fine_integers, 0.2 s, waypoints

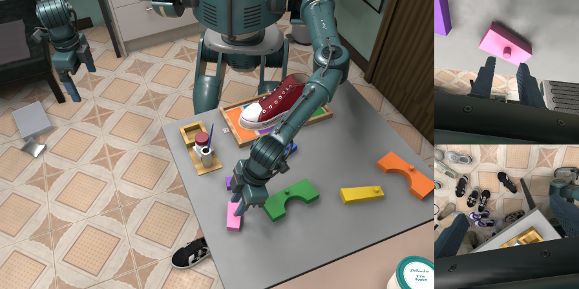R 449 -351 982, 0 0 -100, -100 -7 0, 110. L 653 102 797, 14 -31 -94, 91 41 0, 30. Base. Camera 1136 192 1647, -61 -17 -77, -19 98 -6
44913,-35068,98157,-22980,21343,-2,11000,65283,10218,79733,15464,23858,-2684,2998,0,0,0

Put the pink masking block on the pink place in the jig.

44922,-35077,98137,-22979,21347,3,11000,65369,10012,78234,15356,23919,-2665,2998,5,3,-3
